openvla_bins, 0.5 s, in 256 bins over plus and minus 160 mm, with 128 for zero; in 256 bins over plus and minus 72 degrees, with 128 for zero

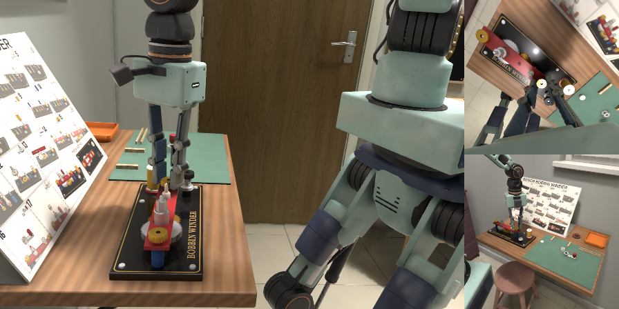R -105 30 634, -7 93 35, -86 -23 45, 23. Base. Camera 1137, 7 -93 -35

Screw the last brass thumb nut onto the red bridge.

129 128 128 120 224 164 38 128 128 128
